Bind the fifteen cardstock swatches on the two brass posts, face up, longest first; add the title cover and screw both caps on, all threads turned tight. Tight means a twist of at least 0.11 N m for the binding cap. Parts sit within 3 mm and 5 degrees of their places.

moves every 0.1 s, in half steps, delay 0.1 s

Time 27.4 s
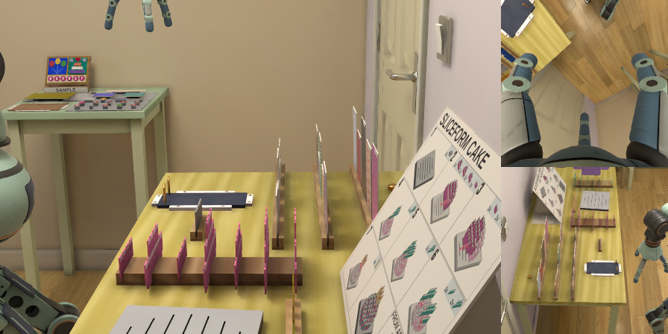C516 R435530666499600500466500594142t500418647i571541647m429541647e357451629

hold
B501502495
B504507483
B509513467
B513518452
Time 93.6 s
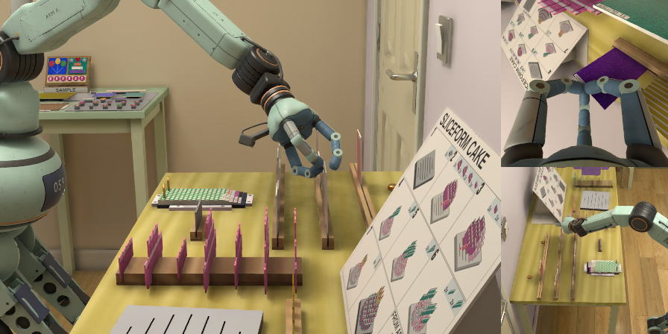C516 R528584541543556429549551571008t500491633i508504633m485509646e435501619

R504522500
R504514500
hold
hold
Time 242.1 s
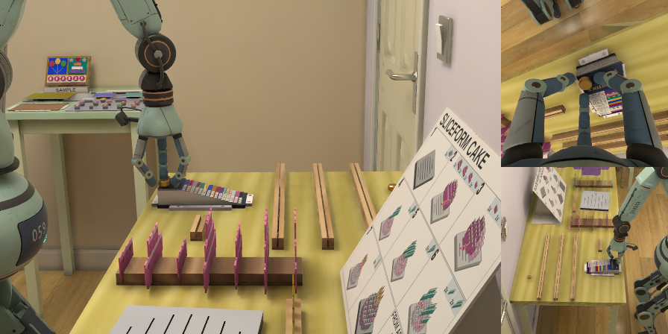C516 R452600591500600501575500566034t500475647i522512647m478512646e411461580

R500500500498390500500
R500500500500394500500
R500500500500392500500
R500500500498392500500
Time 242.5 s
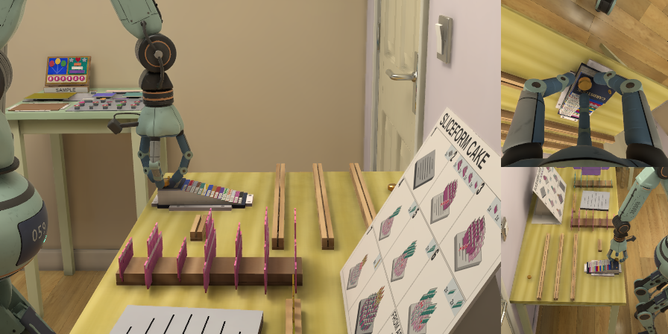C516 R452600591500600500503500600034t500475647i522512647m478512646e411461580

R500500500498392500500
R500500500500394500500
R500500500500394500500
R500500500500394500500
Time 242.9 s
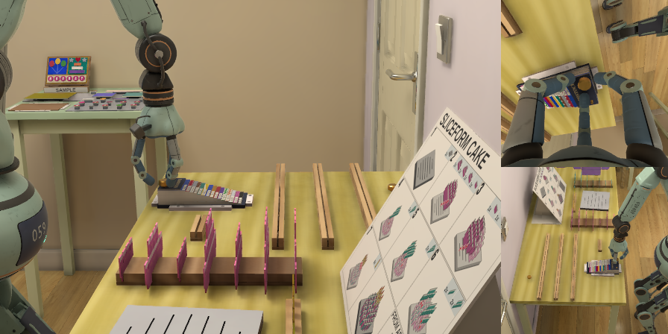C516 R452600591500600500430500571034t500475647i522512647m478512646e411461580

R500500500500392500500
R500500500500398500500
R500500500500436500500
hold
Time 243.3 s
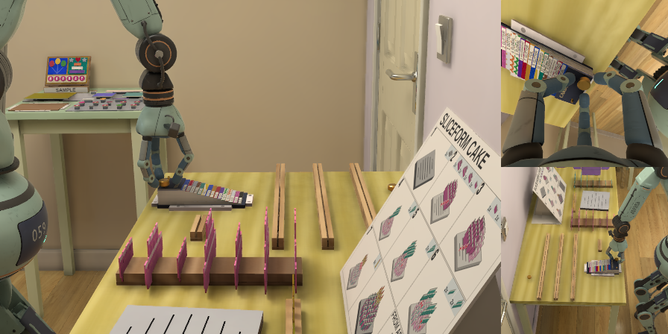C516 R452600591500600500400500504034t500475647i522512647m478512646e411461580

hold
hold
R500502500t500510500i495497500m509495500
R500504500
Rt500505500i495497500m504498500
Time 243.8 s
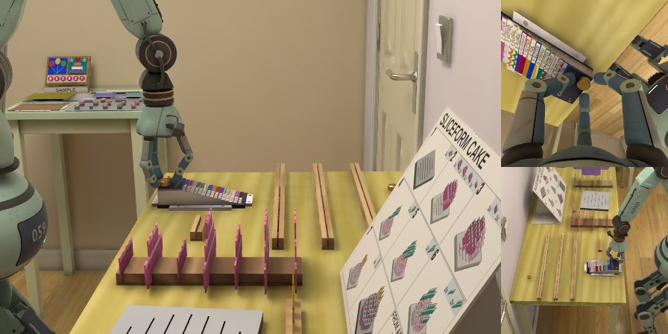C516 R452601591500600500400500500031t500477647i521512647m479512646e412461580

Ri495497500m501500500
R500500500t500503499i497498499m503498499
R500500500500506498500t500507497i493496496m508495496
R500500500500544500500t500510496i491495494m512493494
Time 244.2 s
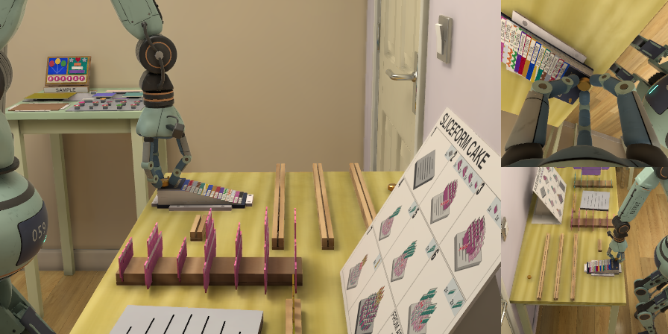C516 R452601591500600500400500500020t500482647i515509647m484509647e412461581

R500500500500578500500t500507497i493496496m509495496
R500502500500572500500t500508497m509494496
R500504500500558500500t500507497i493497497
R500502500500570500500i493498497m507494496
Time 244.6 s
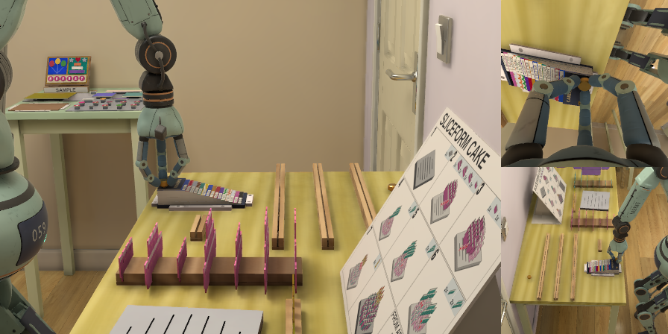C516 R452601591500600500409500542017t500484646i515508646m486509646e412461581

R500500500500592500500
R500502500500602500500i492497497m508493496
R500502500502604500500t500508497i491496496m509492495
R500500500502604500500t500509496i490495495m510491494
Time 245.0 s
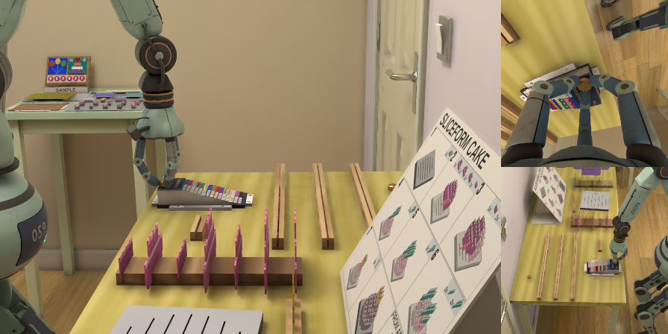C516 R452601591500600500452500588017t500484646i515508646m486509646e412461581

R500500500500604500500m511491494
R500500500500606500500
R500500500502606500500
R500500500502604500500
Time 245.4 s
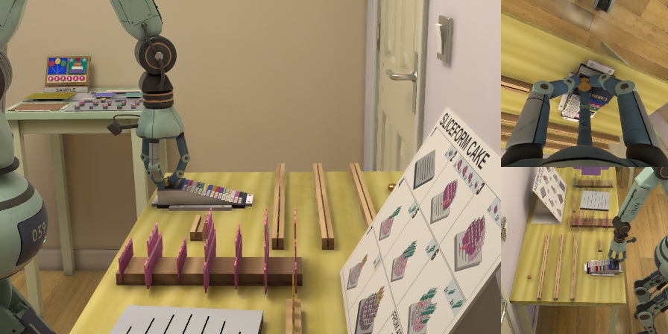C516 R452601591500600500529500596017t500484646i515508646m486509646e412461581

R500500500500606500500
R500500500500604500500
R502500500502606500500
R502500500502606500500
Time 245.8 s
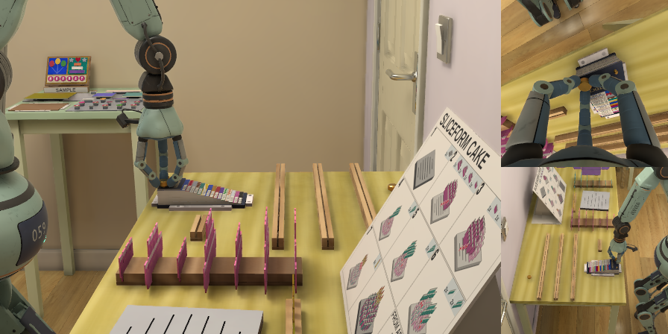C516 R452601591500600500588500547017t500484646i515508646m486509646e412461581

R500500500502604500500
R500500500500606500500t500510495i489497495
R500500500500606500500
R500500500502606500500
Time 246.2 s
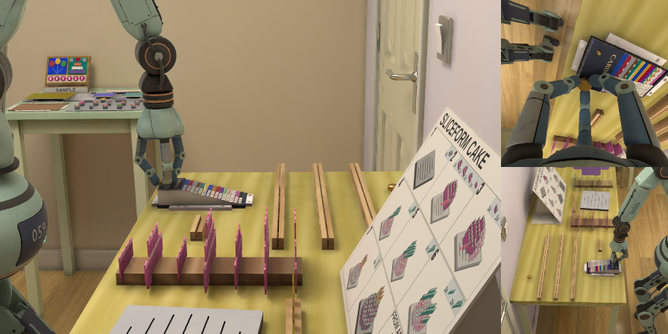C516 R452601591500600500595500470017t500484646i515508646m486509646e412461581

R500500500502604500500
R500500500500604500500
R500500500500604500500
R500500500500604500500t500509496i491495496m511491493
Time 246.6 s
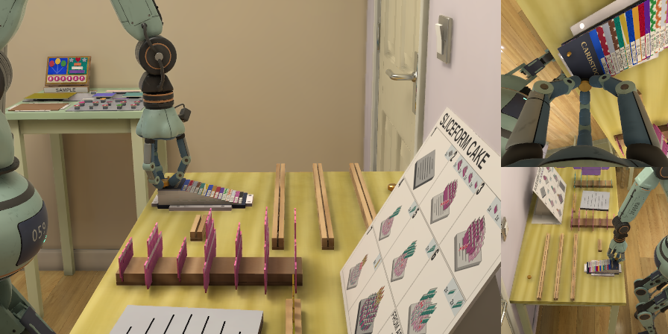C516 R452601591500600500545500411017t500485646i514509646m486509646e412461581

R500500500500606500500
R498500500500606500500
R498500500502604500500
R500500500502604500500
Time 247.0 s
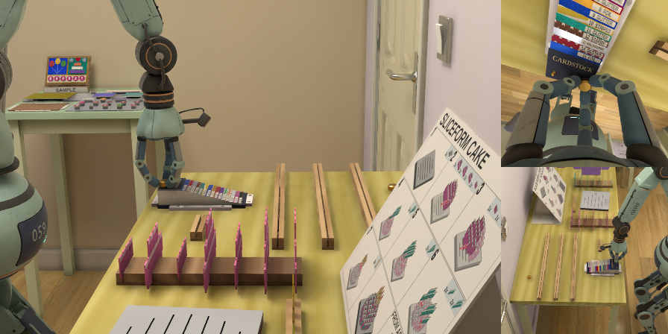C516 R452602591500600500468500405017t500485646i515508646m486509646e412461581

R500500498500598500500
R500500500500562500500
R500500500500522500500
Rt500508496i492498496m509492494
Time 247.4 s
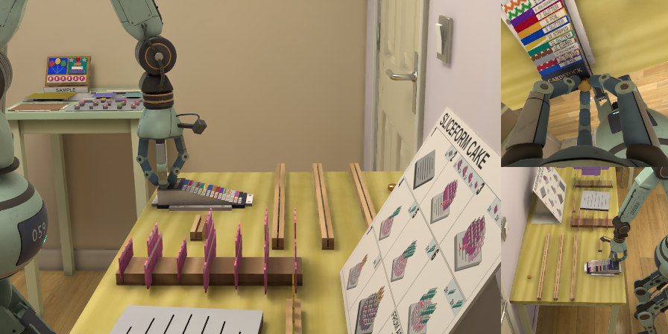C516 R452602591500600500417500444017t500484646i515508646m486509646e412461581

Rt500506497i494499497m507493495
Rt500505498i495499498m506495497
R500498500t500502499i498499499m502498499
R500496500t500499500i501500500m500501500
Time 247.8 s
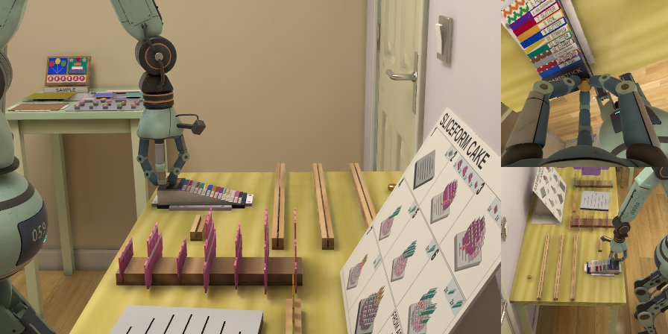C516 R452602591500600500416500445017t500484646i515509646m486509646e412461581

R500496500t500497500i503501500m498501500
R500496500500492500500t500495500i504502500m496502500
R500496500500456500500t500492500i506503501m493503500
R500498500500416500500t500494500i504502501m495502500
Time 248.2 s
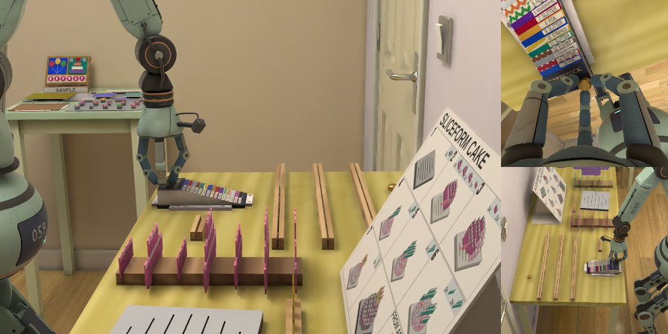C516 R452601591500600500418500443023t500481646i517510646m484511646e412461580

R500500500500396500500
R500500500498390500500i501501500
R500500500498394500500
R500500500500392500500
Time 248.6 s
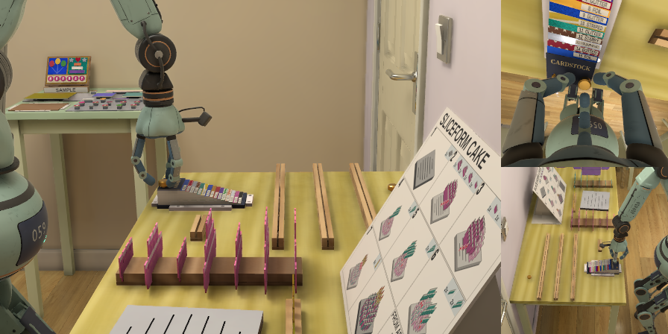C516 R452600591500600500475500403033t500475646i521512647m479513646e411461580

R500500500500392500500
R500500500500392500500
R500500500500392500500
R500502500500394500500
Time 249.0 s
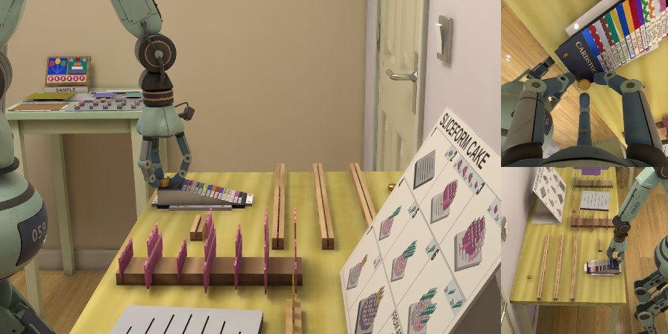C516 R452600591500600500553500415034t500475646i521513646m479513646e411461580

R500500500500392500500
R500500500498390500500
R500500500498392500500
R500500500500392500500
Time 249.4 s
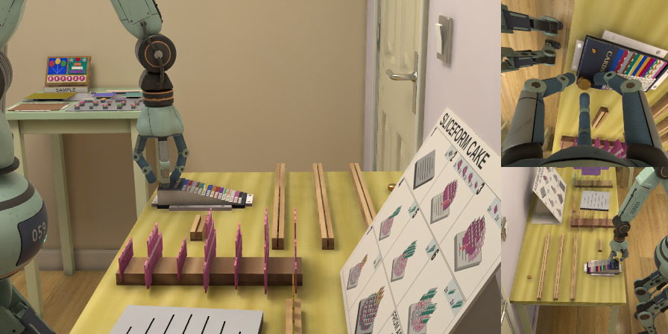C516 R452600591500600500598500480034t500475646i522513647m479513646e411461580

R500500500500392500500
R500500500500392500500
R500500500498394500500
R500500500498392500500
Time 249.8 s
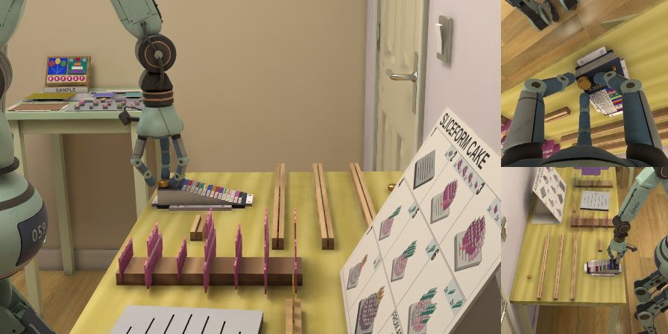C516 R452601591500600500582500557034t500475646i522513647m479513646e411461580

R500500500500392500500
R500500500500394500500
R500500500498392500500
R500500500498392500500
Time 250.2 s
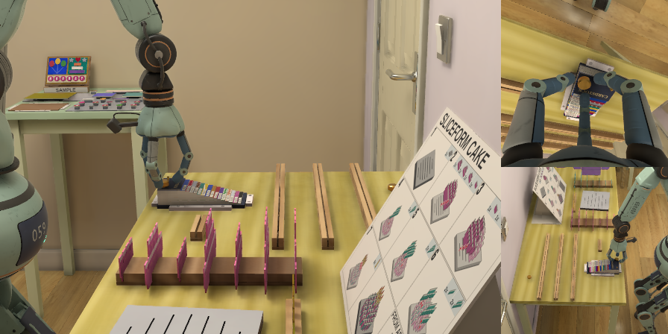C516 R452601591500600500514500599034t500475646i522513647m479513646e412461580

R500500500500392500500
R500500500500392500500
R500500500500392500500
R500500500500392500500
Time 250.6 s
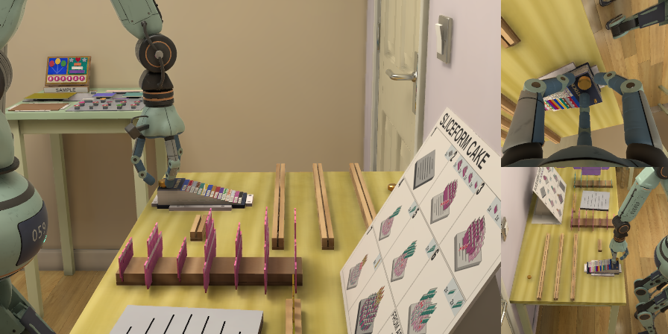C516 R452601591500600500438500579034t500475646i522513647m479513646e412461581

R500500500500390500500
R500500500500400500500
R500500500500438498500
hold
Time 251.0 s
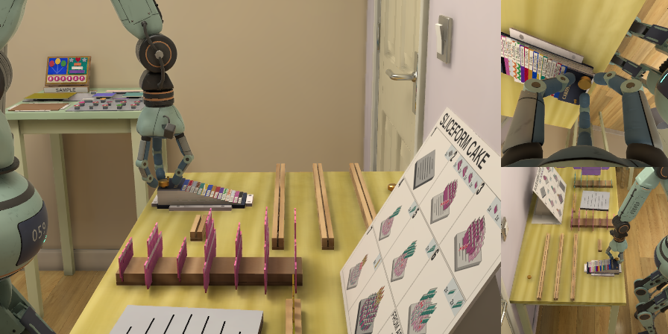C516 R452601591500600500401500511034t500475646i522513647m479513646e412461580

hold
hold
R500502498t500510500i492495500m508495500
R498504498t500503499i496498499m504498499
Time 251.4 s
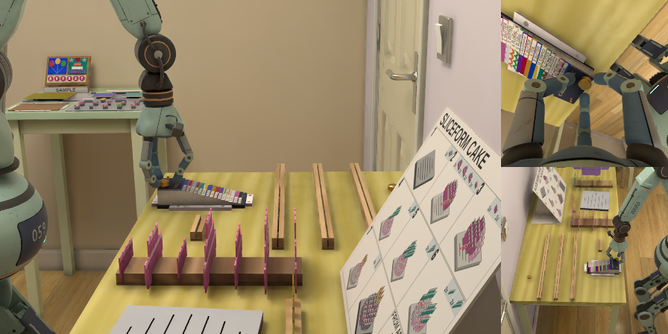C516 R452601591500600500400500501033t500475646i521512647m479512646e411461580

Rt500503500i497498500m503498500
Rt500504500i496498500m504498500
Rt500504501m503498501
R500500500500506500500t500504500m503498500
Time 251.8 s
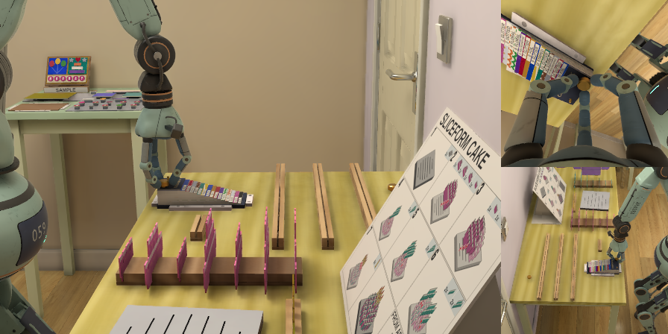C516 R452601591500600500400500501021t500482647i516509647m484509647e412461580

R500500500500544502500t500502498i497498498m504498498
R500502500500578502500t500506496i492495495m508495495
R500502500500572500500t500509495i489494493m511492493
R500502500500558500500
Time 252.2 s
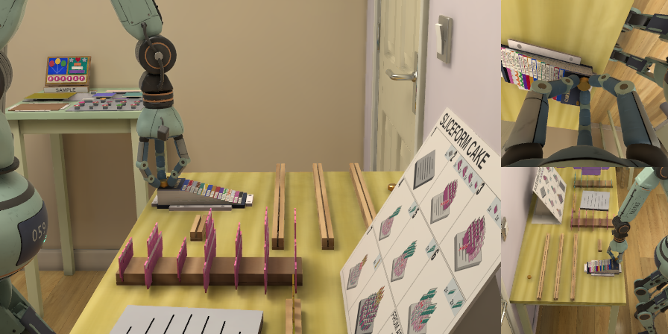C516 R452601591500600500407500538018t500483646i514508646m486509646e412461580

R500502500500570500500t500506497i492496496m508494495
R500502500500592500500t500505498i494498498m506495497
R500500500500602500500i494497497m506494496
R500500498500604500500t500507497i492497496m508493495
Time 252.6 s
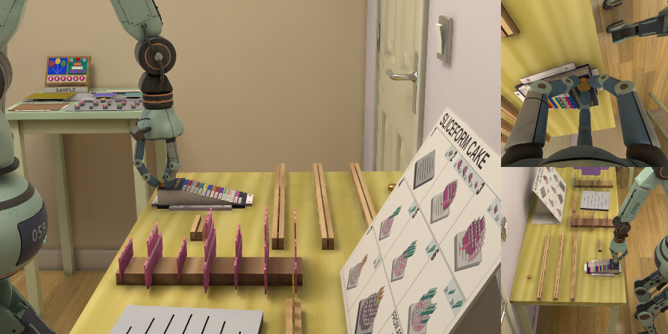C516 R452602591500600500444500583017t500483646i514508646m486509646e412461581

R500500498500606500500i491496496m509492495
R500500500500606500500t500508496i490496495m510492494
R500500500502606500500
R500500500502606500500
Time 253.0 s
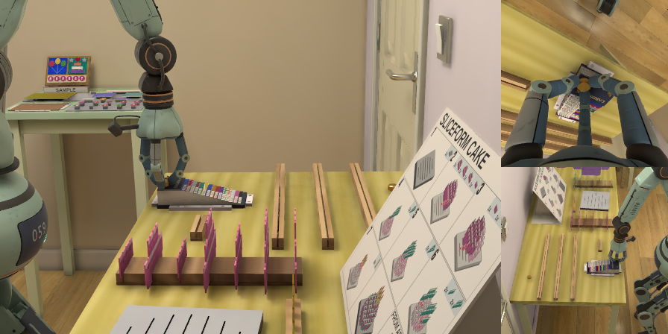C516 R452602591500600500519500598017t500483645i513508645m486509646e412461581

R500500498500604500500t500507497
R500500500500606500500
R500500500502604500500
R500500500502604500500
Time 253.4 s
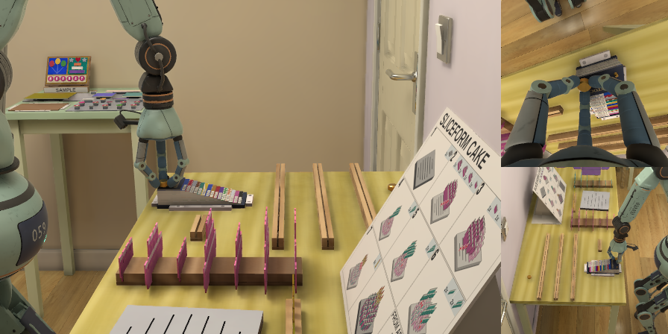C516 R452602591500600500583500555017t500483645i513508645m486509646e412461581

R500500498500606500500
R500500500500606500500
R500500500500604500500
R498500498502606500500m509491494
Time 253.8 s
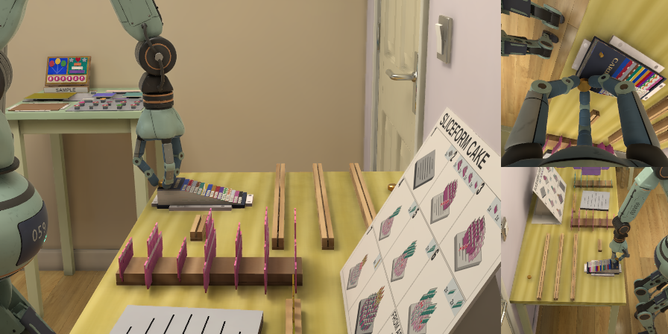C516 R452602591500600500598500479017t500483645i514508645m486509646e413461581

R498498498502604500500
R498498500500606500500
R500500500500604500500
R500500500500606500500
